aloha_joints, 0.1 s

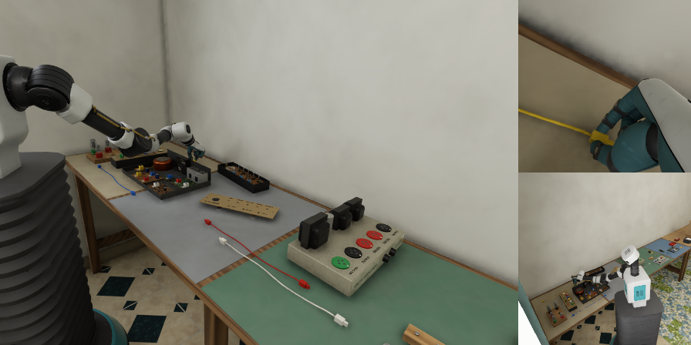R joints 40 31 48 8 -53 50, 591 -584 27, 23 14 -96, 50 -86 0, 0, tips 15 36 124, 16 57 125, 6 44 67, -9 39 59, -21 39 53. Torso joints 322. Base. Camera -908 -531 522, 90 -25 -35, -25 -97 5
[0.705, 0.543, 0.843, 0.144, -0.928, 0.875, 0.00, 0.015, 0.036, 0.124, 0.016, 0.057, 0.125, 0.006, 0.044, 0.067, -0.009, 0.039, 0.059, -0.021, 0.039, 0.053, 0.322, 0.000, 0.000, 0.000]

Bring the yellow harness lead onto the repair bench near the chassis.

[0.673, 0.602, 1.023, 0.224, -1.055, 0.895, 0.00, 0.016, 0.048, 0.119, 0.018, 0.045, 0.121, 0.006, 0.044, 0.064, -0.009, 0.040, 0.058, -0.021, 0.040, 0.052, 0.322, 0.000, 0.000, 0.000]
